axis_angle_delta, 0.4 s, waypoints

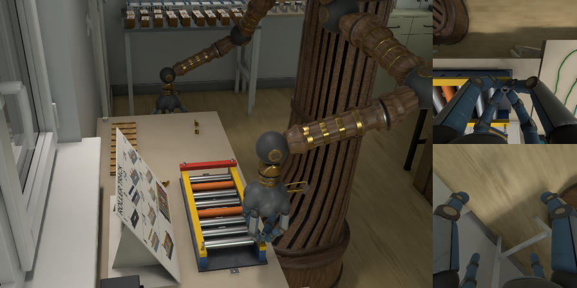R 417 -620 560, 0 0 -100, 0 100 0, 195, tips 0 -110 179, 109 0 179, 0 109 179, -109 0 179. L 495 631 876, 0 0 -100, -57 82 0, 14, tips 0 17 179, 18 1 176, 0 -17 179, -18 0 176. Base. Camera 993 1494 1753, -32 -80 -51, -93 36 3

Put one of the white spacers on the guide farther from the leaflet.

right position: 0.0 -0.1 0.0; index: 0.0 0.0 0.0; middle: 0.0 0.0 0.0; ring: 0.0 0.0 0.0
left position: 0.0 0.1 -0.2; rotation: 0.89 0.37 0.28 0.2; gripper: 0.1; thumb: 0.0 -0.5 -0.2; index: -0.1 -0.1 -0.1; middle: -0.1 0.5 -0.2; ring: 0.2 0.0 -0.1
base: 0.0 0.0 0.0
